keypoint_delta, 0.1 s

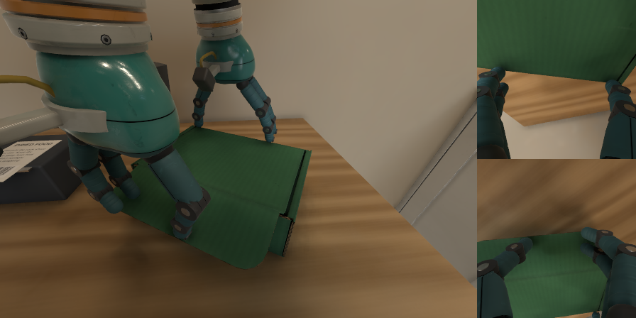R -93 152 127, -9 99 5, -90 -10 42, 64, tips 0 -41 145, 12 40 147, -12 40 147. L -11 147 322, 9 98 18, -94 2 35, 126, tips 0 76 145, 12 -74 146, -12 -74 147. Base. Head 12 35. Camera 240, 0 57 82, 100 0 0

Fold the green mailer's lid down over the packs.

R485505500526494487517510491t500500500i500500500m500500500 L500505500500500500500500499t500499501i500500500m500500499 B500500500 E500500
